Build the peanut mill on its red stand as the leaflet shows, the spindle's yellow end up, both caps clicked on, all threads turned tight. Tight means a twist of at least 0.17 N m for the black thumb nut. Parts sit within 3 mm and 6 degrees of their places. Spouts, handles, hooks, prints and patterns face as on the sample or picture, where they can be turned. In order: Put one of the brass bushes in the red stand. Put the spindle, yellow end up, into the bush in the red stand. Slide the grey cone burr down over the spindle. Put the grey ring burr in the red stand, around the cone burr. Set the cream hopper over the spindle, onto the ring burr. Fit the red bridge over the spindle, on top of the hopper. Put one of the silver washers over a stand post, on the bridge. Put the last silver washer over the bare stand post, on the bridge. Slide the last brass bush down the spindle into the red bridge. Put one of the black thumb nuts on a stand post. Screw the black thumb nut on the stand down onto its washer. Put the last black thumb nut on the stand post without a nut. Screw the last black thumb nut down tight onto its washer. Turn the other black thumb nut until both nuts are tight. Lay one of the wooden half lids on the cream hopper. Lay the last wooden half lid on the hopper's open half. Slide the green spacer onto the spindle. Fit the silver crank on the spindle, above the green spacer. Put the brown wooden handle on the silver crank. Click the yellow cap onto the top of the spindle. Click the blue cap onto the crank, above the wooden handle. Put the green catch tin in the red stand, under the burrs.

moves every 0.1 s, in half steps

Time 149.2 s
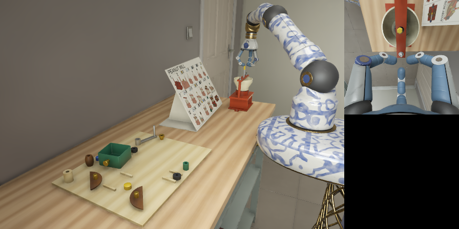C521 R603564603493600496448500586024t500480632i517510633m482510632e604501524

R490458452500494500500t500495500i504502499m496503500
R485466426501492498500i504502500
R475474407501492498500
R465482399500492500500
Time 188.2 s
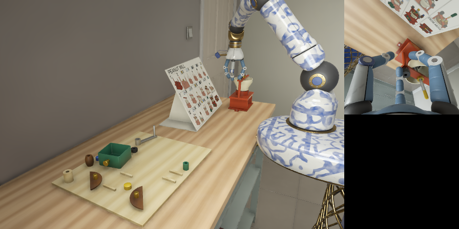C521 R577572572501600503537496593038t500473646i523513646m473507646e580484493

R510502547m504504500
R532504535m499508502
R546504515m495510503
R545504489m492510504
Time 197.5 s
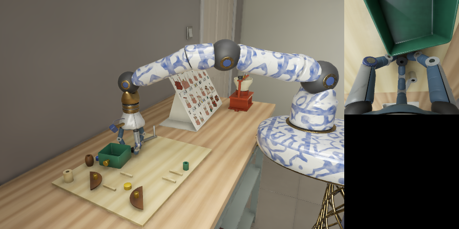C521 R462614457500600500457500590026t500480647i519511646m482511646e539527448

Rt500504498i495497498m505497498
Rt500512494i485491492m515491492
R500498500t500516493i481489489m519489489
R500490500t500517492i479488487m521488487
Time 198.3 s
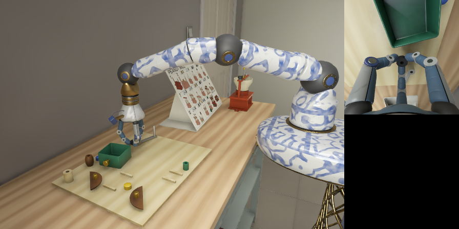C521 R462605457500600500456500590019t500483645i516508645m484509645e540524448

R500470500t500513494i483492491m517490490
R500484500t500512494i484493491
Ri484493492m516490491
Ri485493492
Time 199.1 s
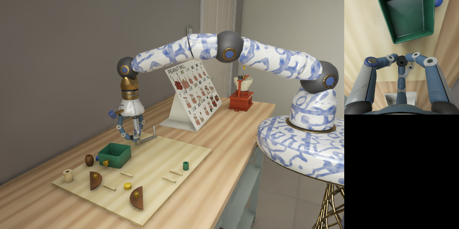C521 R462601458500600500456500590020t500483645i515509645m484509646e541521448

R525470518500490500500i486494493e518456492
R543460529500486500500
R563456543500482500500t500510496i487494494m514492493
R576456554501478498500
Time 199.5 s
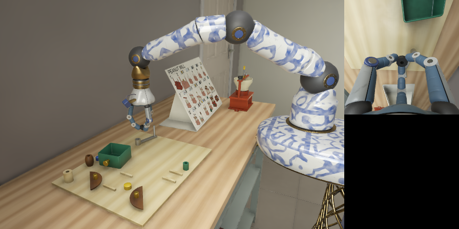C521 R473593465499600500445500584020t500483646i515509645m484509646e548507447

R581458558501476498500
R582460560501476498500t500509496i489495495m513493494
R583462563501476498500t500507496i490496495m511494494
R581466564501478498500t500506497i491496496m510495495
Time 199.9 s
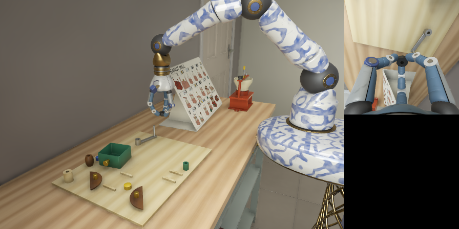C521 R488585477499600500433500574020t500483646i516510646m484509646e560490452

R581466564501476498500i492497497m509495496
R580468566501476498500t500507497i490496495m511494494
R579470568501478498500t500508496i489495494m513493493
R579470568501478498500
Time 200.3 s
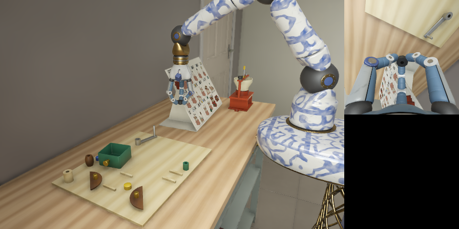C521 R508577493499600500419499559020t500483645i516510645m484509646e572479458

R581470569501476496500t500509496i488494494
R579470570501476498500t500510495i486493493m515492492e546474519
R576472571501476498500t500511495i485492492m517491491
R576472571501476498500
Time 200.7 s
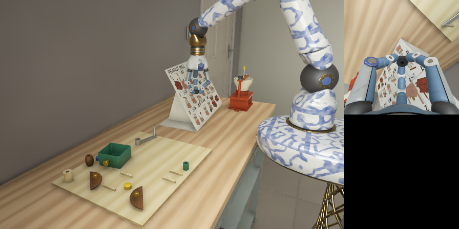C521 R525571508499600500410499543020t500483645i516509645m484509646e584473463

R575474573501476498500
R576474575501476498500
R575474575501478498500i485493492
R573476574503478499500
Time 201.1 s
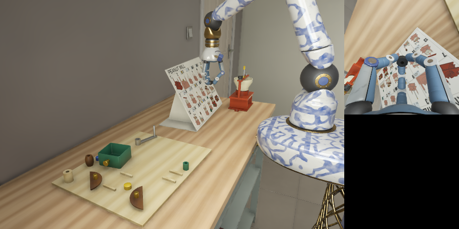C521 R542565524500600500404500526020t500483645i516509645m484510646e592470468

R570476575503476499500
R570478575501476498500
R569480577501478498500
R570478582500478500500
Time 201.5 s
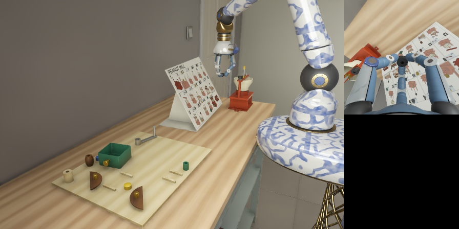C521 R558560541500600500400500509020t500483645i516509645m484510646e596469473

R570478582500476500500
R568480581503476499500
R567482583503476499500i485494493m516490491
R565484582501476498500
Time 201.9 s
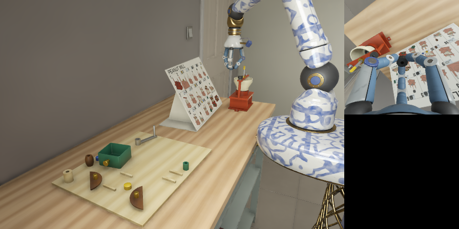C521 R571557557499600501400500493020t500483645i516509645m484510646e597472482

R565486584501476498500
R564486586503478499500
R562488585502478501500e499532561
R562490587502476501500
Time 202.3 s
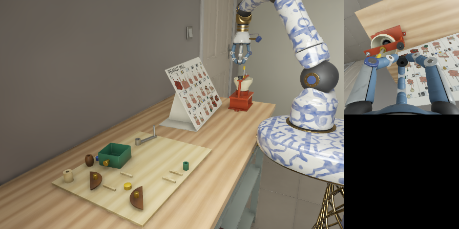C521 R587553578500600500404500473020t500483645i515510645m484509646e596478496

R559494588503476499500
R559500588503478499500
R554508584503478499500
R549516576502480501500
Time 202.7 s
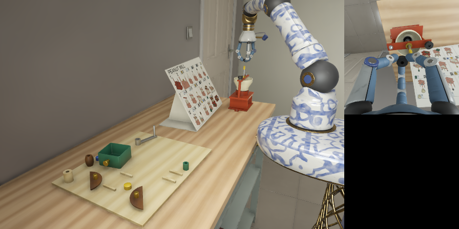C521 R599554595500600501409500458020t500483645i515510645m484509646e601489513

R535528556502484501500t500510496m516492491
R523540536502488501500
R507548515503492499500
R502552505i487494493m515492492
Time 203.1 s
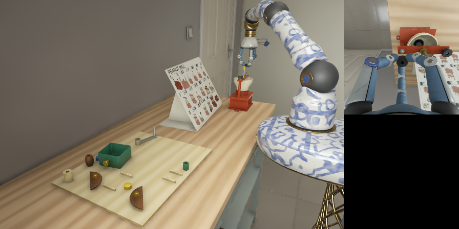C521 R604564604500600501414500449020t500483646i515510645m484509646e604498522

R500540500t499509496i488495494m514493493
R501524498t499508497i489495495m513494494
R498510499t499507497m512494494
Ri490496496
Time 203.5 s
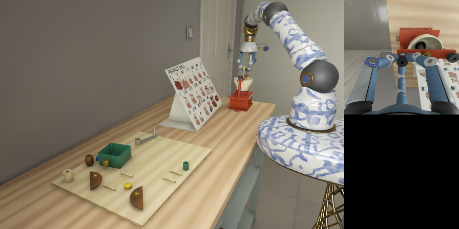C521 R604568604500600501414501449020t500483646i516510645m484510646e603498522

R500500500t499506497i491496496m511494495
Rt499505497i492497496m510495495
Rt499505498i492497497m509495496
Rm510495495
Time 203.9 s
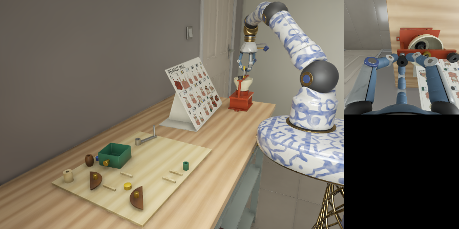C521 R604569604500600502414501449021t500483646i516510646m484510646e603498522

Rt499508496i488495494m513493493
R500500500
Rt499507497i490496495m511494494
R503502499499500502500t499508497i488495495m513493493
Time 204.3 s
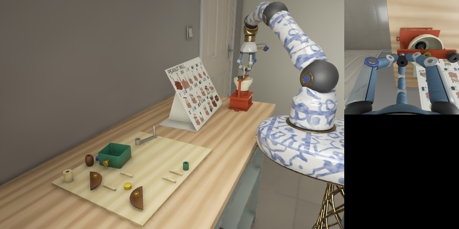C521 R604569604500600502414501449020t500483645i516510646m484510646e603498522

R504502500497500503500t499509496i486494494m515492492
R502504501t499510495i486494493
R497506501t499509496i487494494m514492493
R496506500t499508496i488495494m513493493
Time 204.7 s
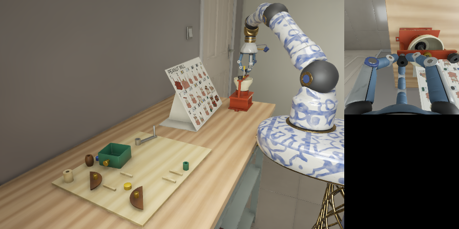C521 R604570604499600500414499449020t500483645i516510646m484510646e604499523

R495506502
R497508501t499507497i489495495m513493494
R500510500t499507497m513493493
R501508498t499508496i488495494m514493492
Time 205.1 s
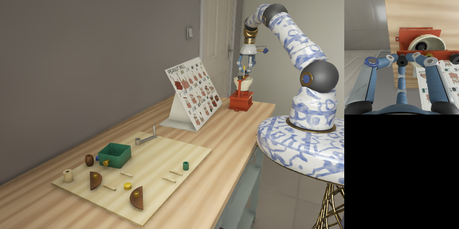C521 R604572604499600500414499449020t500483645i516510646m484510646e604500523

Rm514493493
hold
Rt499509496i487495494m515492492
R500498500500506500500t499510496i486494493m516492492
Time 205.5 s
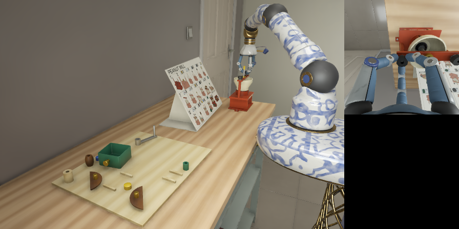C521 R604572604499600500413499450020t500483645i516510646m484510646e604500523

R500500500500546500500t499510496
R500500500500588500500t499509496e481506499
R501500498499604502500t499508496i487495494m514492493
R500500500499608502500t499507497i488496495m512492494
